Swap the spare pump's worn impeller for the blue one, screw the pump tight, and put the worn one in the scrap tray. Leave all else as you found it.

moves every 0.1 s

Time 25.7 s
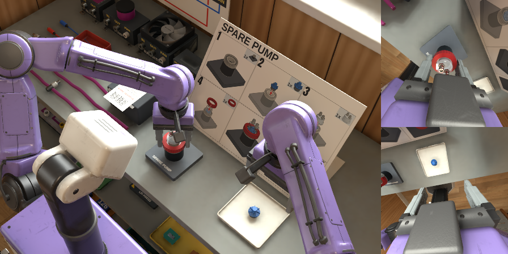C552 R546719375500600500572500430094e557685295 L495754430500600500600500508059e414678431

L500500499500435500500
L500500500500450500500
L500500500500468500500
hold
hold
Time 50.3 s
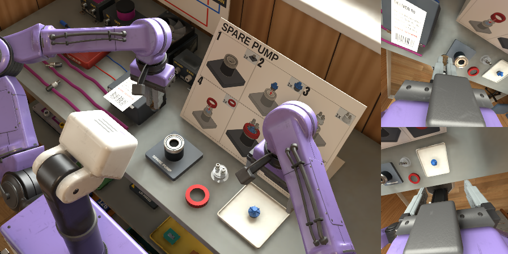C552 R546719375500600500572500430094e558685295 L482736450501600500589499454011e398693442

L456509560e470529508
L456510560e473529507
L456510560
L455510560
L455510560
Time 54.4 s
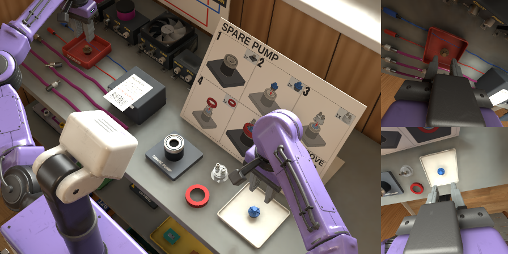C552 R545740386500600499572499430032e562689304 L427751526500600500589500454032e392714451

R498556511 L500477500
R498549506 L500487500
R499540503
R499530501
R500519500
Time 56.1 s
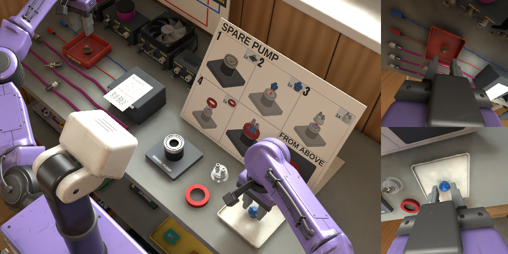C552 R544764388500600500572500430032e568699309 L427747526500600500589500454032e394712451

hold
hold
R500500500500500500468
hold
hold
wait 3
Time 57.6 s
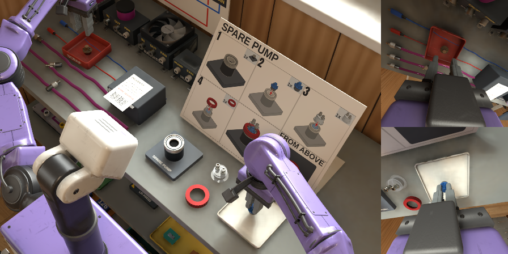C552 R543760390500600500572500430011e567696310 L427747526500600500589500454032e394712451

R464477530e480484535
R456479537e476484543
R451479542e470484547
R448480544e466486549
R447480544e463488548
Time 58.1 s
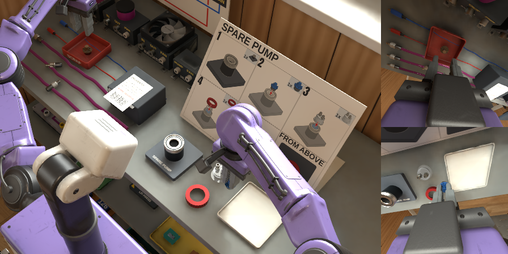C552 R528752403500600499572499430011e558690325 L427747526500600500589500454032e394712451

R446480544e460491547
R446480544e457494546
R447480544e454497545
R448481543e452501543
R452486540e454504539
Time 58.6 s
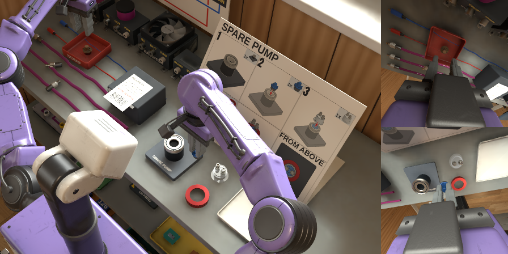C552 R508744420500600499572499430011e541688343 L427747526500600500589500454032e394712451

R457493536e458508535
R467502528
R478510519
R488513511
hold
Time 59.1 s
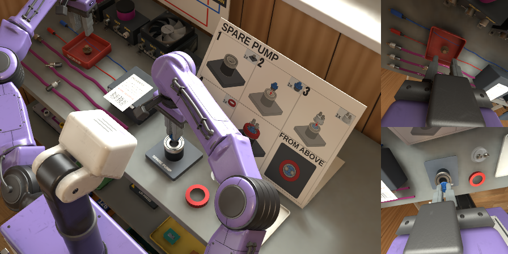C552 R496744430500600499572499430011e529691353 L427747526500600500589500454032e394712451

hold
R500502500
hold
hold
hold
R500501500
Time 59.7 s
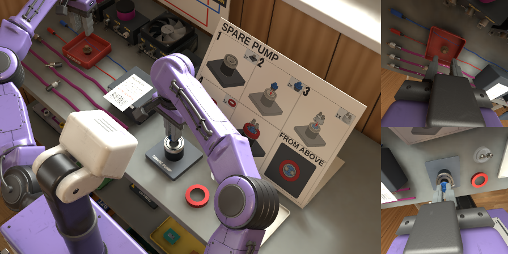C552 R495746430500600500572500430011e529691354 L427747526500600500589500454032e394712451

R500503500
R500505499
R500506499
R500507499
R501507500
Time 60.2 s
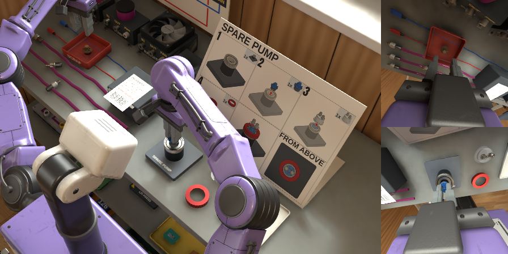C552 R495748430500600500572500430011e530691354 L427747526500600500589500454032e394712451

R501507500
R500507500
R500507500
R500507500
R500508500
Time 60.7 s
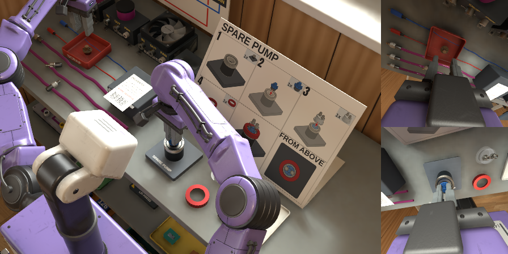C552 R495751430500600500572500430011e530692354 L427747526500600500589500454032e394712451

R500508500
R500507499
hold
R500500500
hold
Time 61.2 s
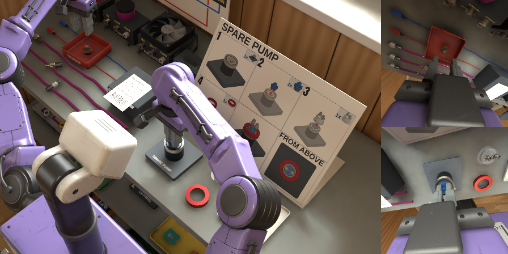C552 R495752430500600500572500430011e530692354 L427747526500600500589500454032e394712451

R500500500
hold
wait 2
R500500500500500500519 L500500500500500500522
hold
hold
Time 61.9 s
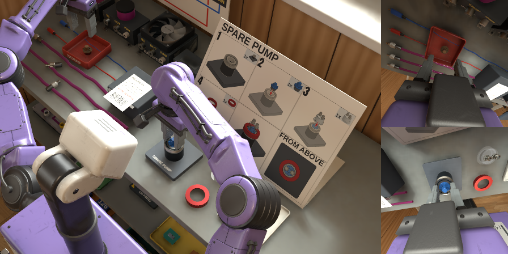C552 R495752430500600500572500430030e530692354 L427747526500600500589500454054e394712451

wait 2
R501494499 L504495496
R501486499 L509489490
R507476497 L519486479
R516469494 L529488467
R531467489 L539493456
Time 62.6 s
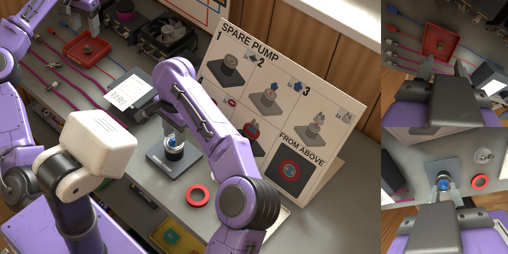C552 R497747430500600500572500430030e530690353 L431744521500600500589500454054e392710450

R546470484e526491477 L546496449
R558474480e533493473 L550498444
R565478478e537496470 L553499442e494496495
R569480477e536497469 L553500440e499494497
R570482476e534498469 L553500440e504491498
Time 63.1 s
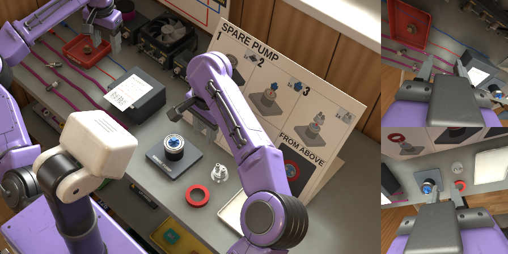C552 R517737423500600500572500430030e541687343 L449743502500600501589501454054e388709447

R570482476e531500469 L553500440e508487498
R570483476e528502470 L553499440e513483498
R570483476e525503473 L553499440e518481498
R569483477e522504475 L553499440e522479498
R564484478e518504479 L553500441e526477497
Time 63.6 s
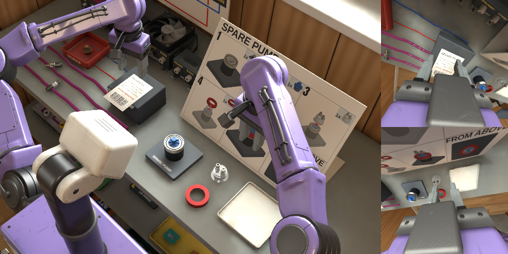C552 R543730414500600500572500430030e552688331 L468743479500600501589501454054e393703447

R557485480e514504483 L553500440e531476497
R547488484 L554500440e535475495
R537490487 L554500440e538476494
R525494491 L554500440e542476493
R514497495 L554500441e545477491
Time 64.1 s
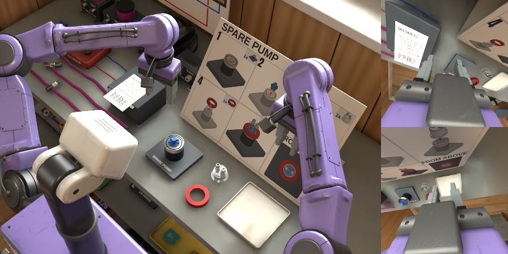C552 R561725408500600500572500430030e556689326 L488742457499600501589501454054e406693445

L554500441e547478488
L553500440e550480486
L554501440e552482483
L554503440e554485481
L553509442e554490480
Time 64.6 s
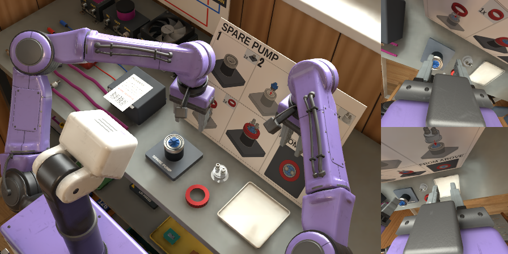C552 R562725407500600500572500430030e557689326 L508743435499600501589501454054e424685439

L551515444e553495481
L543525451e548501485
L534532461
L523535474
L514533485
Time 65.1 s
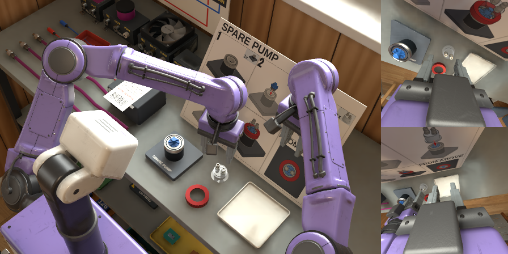C552 R562725407500600500572500430030e557689326 L523751418499600500589501454054e442685433

L507525492
hold
hold
hold
L500501500
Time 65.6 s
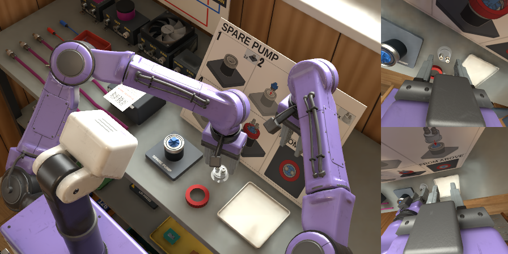C552 R562725407500600500572500430030e557690326 L525757416500600500589500454054e444686433

hold
hold
L500505500
L500512500
L500520500e504508506
L500526500e505510507
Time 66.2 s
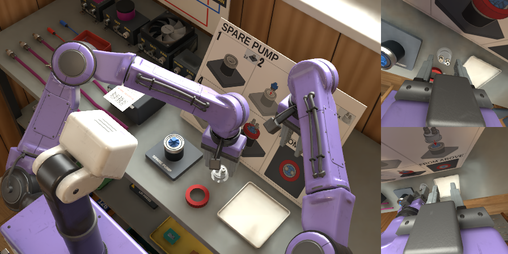C552 R562725407500600500572500430030e557690326 L525761416500600500589500454054e445687434

L500526500e505511507
L500523500
L500516500
L500509500
hold
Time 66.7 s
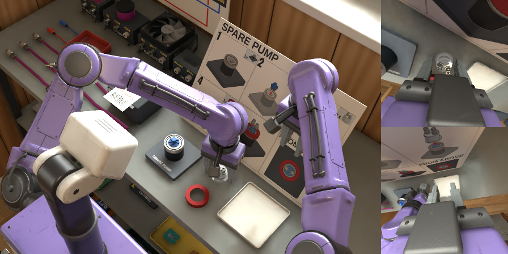C552 R562725407500600500572500430030e557690326 L525768416500600500589500454054e446690436

hold
hold
L500500500500500500460
L500500500500500500460
L500500500500500500460
L500500500500500500490
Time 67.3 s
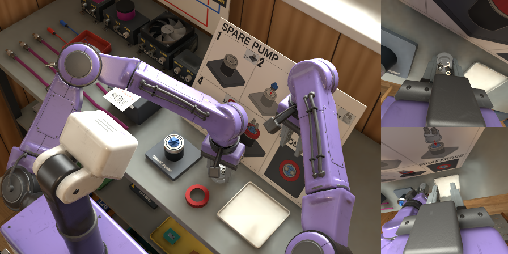C552 R562725407500600500572500430030e557690326 L525768416500600500589500454036e447690436

L500500500500500500490
L500495500500500500490
L500488500
L498477501
L496467502
L489459505e481487498
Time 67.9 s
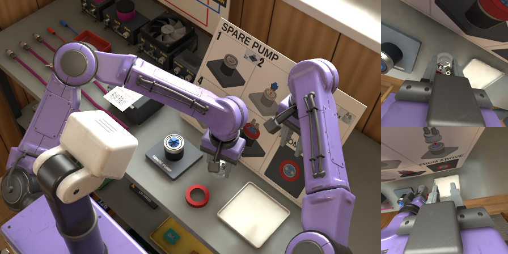C552 R562725407500600500572500430030e557690326 L524762417500600500589500454036e445688435

L480453509e472486500
L468454514e461487504
L457458520e452489506
L450465523e446493508
L446472525e443498508
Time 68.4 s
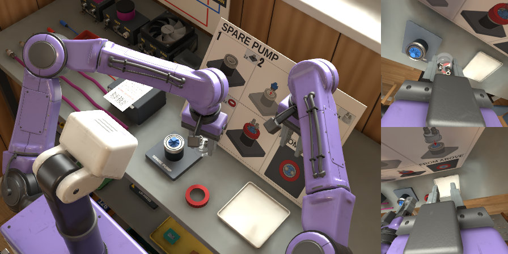C552 R562725407500600500572500430030e557690326 L511746423501600500589499454036e431684436

L448482524e446503508
L452491522e452507508
L463502517
L475510511
L486513506
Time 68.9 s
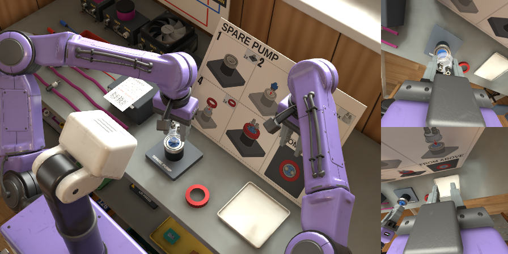C552 R562725408500600500572500430030e557690326 L496744430500600500589500454036e413686440

hold
hold
L499502500
hold
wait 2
L500501500
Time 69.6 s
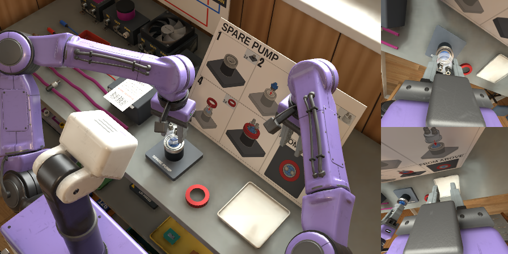C552 R562725407500600500572500430030e557690326 L495746430500600500589500454036e412687440

L500503500
L500505500
L500506500
L500507500
L500507500
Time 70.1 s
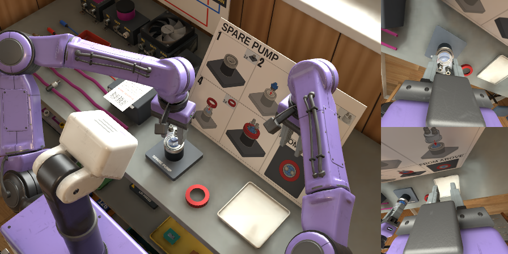C552 R562725407500600500572500430030e557690326 L495748430500600500589500454036e412687441

L500508500
L500508500
L500508500
L500507500
L500507500
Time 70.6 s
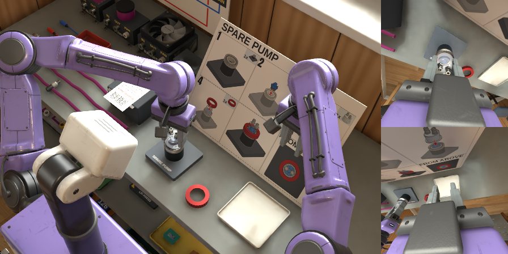C552 R562725407500600500572500430030e557690326 L495751431500600500589500454036e412688441

L500507500
L500506500
hold
hold
L500500500
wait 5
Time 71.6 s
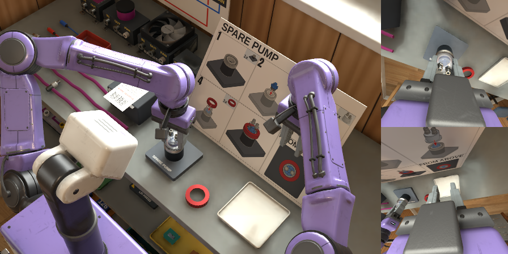C552 R562725407500600500572500430030e557690326 L495752430500600500589500454036e413688442

L500500500500500500540
hold
hold
hold
L500499500
L500493500
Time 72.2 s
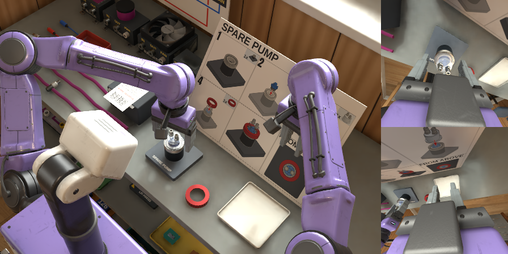C552 R562725407500600500572500430030e557690326 L495752430500600500589500454076e413688442

L500485500
L500474499
L501464498
L505459489e504485486
L511458478e511482482
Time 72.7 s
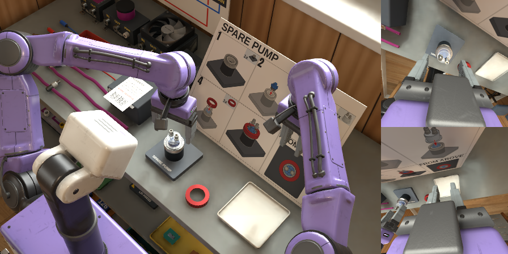C552 R562725408500600500572500430030e557690326 L496742429500600500589500454076e412685439

L519474463e521482482
L524494451e529483482
L527516446e535487485
L527530446e538492487
L524541451e538497490
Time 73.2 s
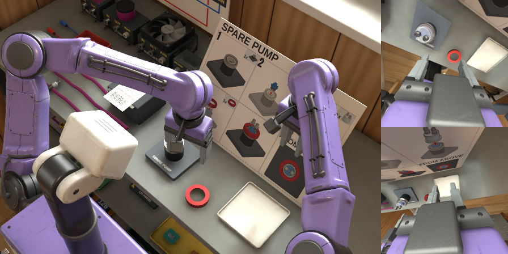C552 R562725407500600500572500430030e557690326 L505742412499600500589501454076e422679432

L521548457e537501493
L516549467e533504497
L511548476e528506500
L507541485e521507502
L503534492e514507504
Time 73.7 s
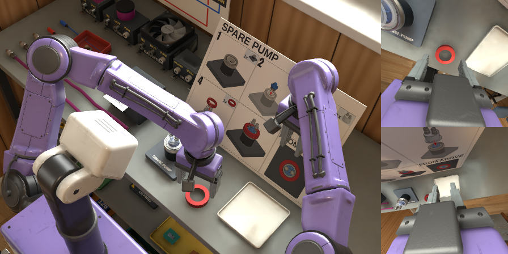C552 R562725407500600500572500430030e557690326 L510759401499600500589501454076e435680430

L501523497
L500513499
hold
hold
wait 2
L500507500
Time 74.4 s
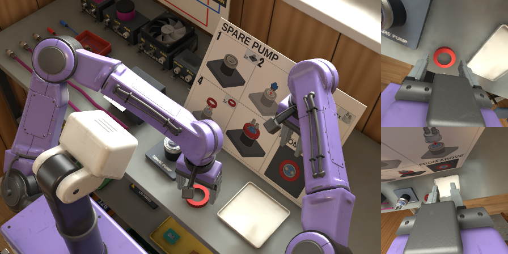C552 R562725407500600500572500430030e557690326 L510763400500600500589500454076e437681431

L500514500
L500518500
L500518500
hold
L500507500
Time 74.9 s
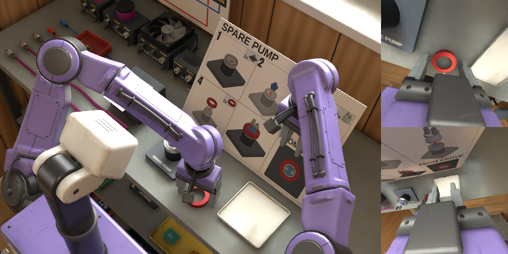C552 R562725407500600500572500430030e557690326 L510769400500600500589500454076e439682431

hold
hold
hold
L500500499500500500460
L500500499500500500460
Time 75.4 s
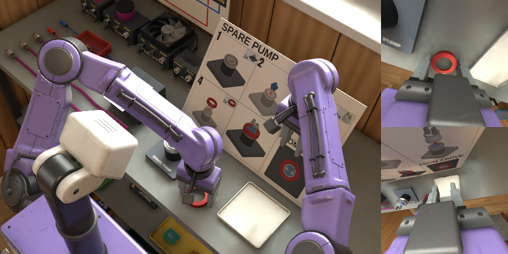C552 R562725407500600500572500430030e557690326 L510770400500600500589500454058e439682431

L500500500500500500460
L500500500500500500490
L500498500500500500490
L499491500500500500490
L499482501e492497500
L499469502e487494498
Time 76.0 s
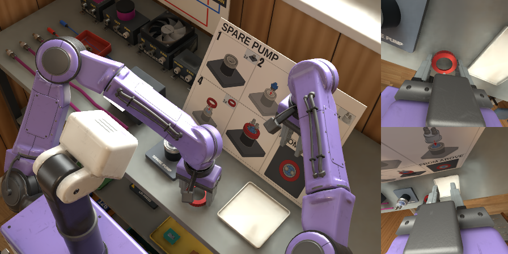C552 R562725407500600500572500430030e557690326 L510767400500600500589500454059e438682431

L498458505e483492497
L495447511e476490497
L491440518e470491498
L484441530e464494502
L478447541e461499506
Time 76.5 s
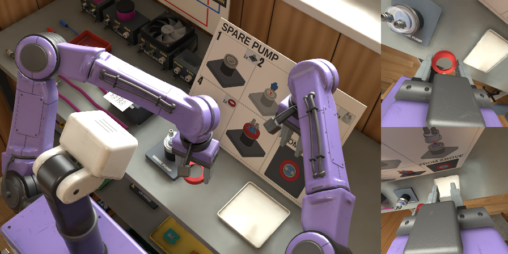C552 R562725407500600500572500430030e557690326 L507747406501600500589499454059e429679431

L474458552e459504511
L471470557e460509514
L472482556e464512515
L474493550e470514514
L481505537
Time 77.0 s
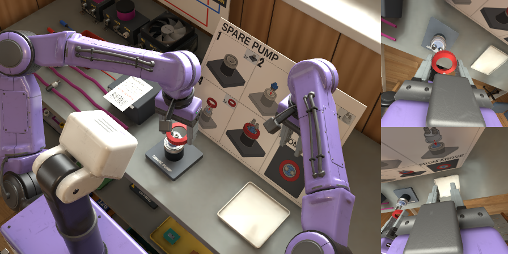C552 R562725408500600500572500430030e557690326 L498737426501600499589499454059e415682436

L488513524
L494513513
L497509505
hold
hold
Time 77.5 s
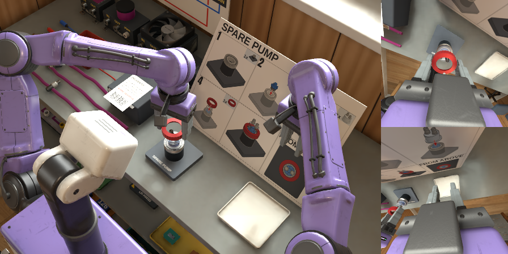C552 R562725407500600500572500430030e556690326 L495741430500600500589500454059e412685438

hold
L500500500
hold
L500502501
L500504501
L500506501
L500507500
L500507500
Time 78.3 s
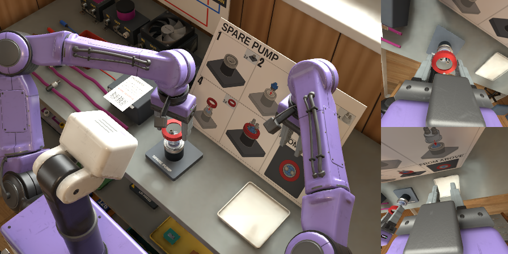C552 R562725407500600500572500430030e556690326 L495742431500600500589500454059e412685438

L500507500
L500507500
L500507500
L500507500
L500507500
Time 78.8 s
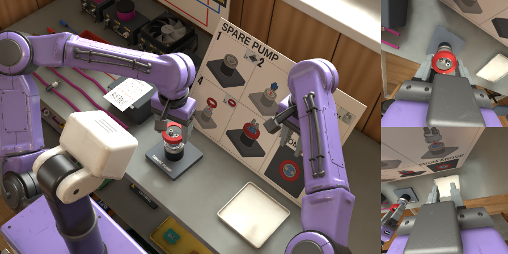C552 R562725407500600500572500430030e556690326 L495745431500600500589500454059e412686439

L500508500
L500508500
L500508500
L500507500
L500507500
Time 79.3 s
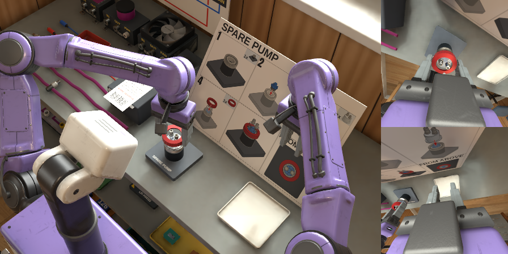C552 R562725407500600500572500430030e556690326 L495748431500600500589500454059e412686440

L500507500e500504505
L500507500
L500507500
L500508500
L500508499
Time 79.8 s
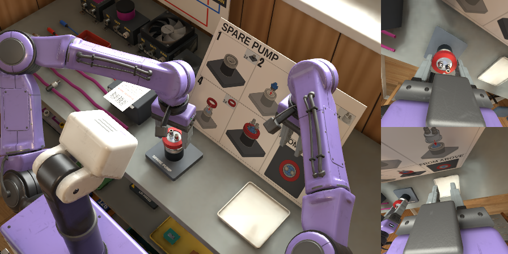C552 R562725407500600500572500430030e557690326 L495751431500600500589500454059e413688441

L500508499
L500507500
L500507500
L500507500
hold
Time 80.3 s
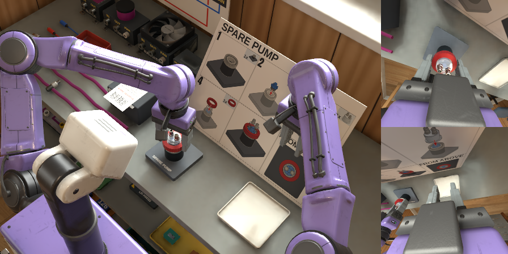C552 R562725407500600500572500430030e557690326 L495754431500600500589500454059e413688442

hold
L500500500
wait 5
L500500500500513500500
L500501500500527499500
L501501500500546499500e500517514
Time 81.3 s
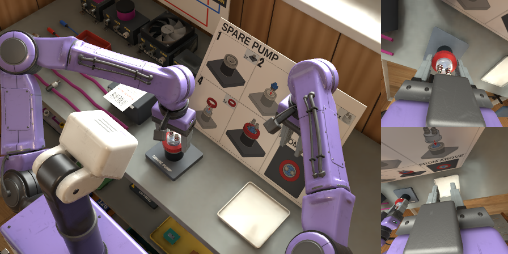C552 R562725407500600500572500430030e557690326 L495754431500600500584500446059e413689442

L501501500500559500500
L501501500500568500500e501526519
L501501499500572500500
L500501499500573500500
L500501499500574500500e503526515
